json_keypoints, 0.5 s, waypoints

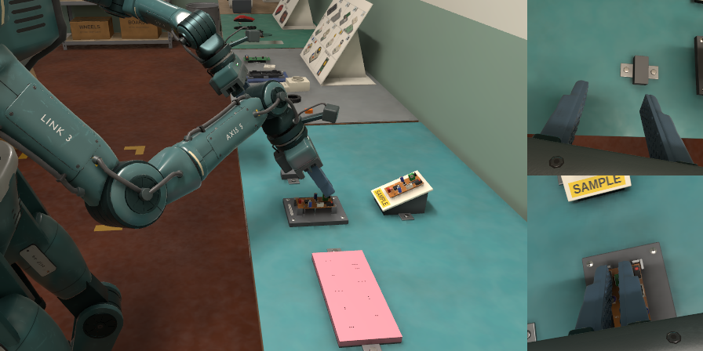R 583 -46 53, 56 -7 -83, -13 -99 0, 9. L 502 170 133, 57 -17 -81, -28 -96 1, 50. Base. Camera 279 -791 494, 21 86 -46, 97 -23 1
{"right": {"points": [516.1, -37.6, 152.3, 584.6, -31.7, 52.9, 580.9, -60.2, 52.8]}, "left": {"points": [433.7, 190.3, 229.9, 492.0, 136.5, 133.4, 511.4, 203.7, 132.9]}, "base": [0.0, 0.0, 0.000]}

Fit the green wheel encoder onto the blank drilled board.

{"right": {"points": [468.5, -67.1, 212.7, 540.4, -31.1, 113.0, 528.5, -119.9, 112.6]}, "left": {"points": [432.9, 190.8, 230.6, 491.3, 136.9, 134.1, 510.7, 204.2, 133.6]}, "base": [-0.1, 0.3, 0.000]}
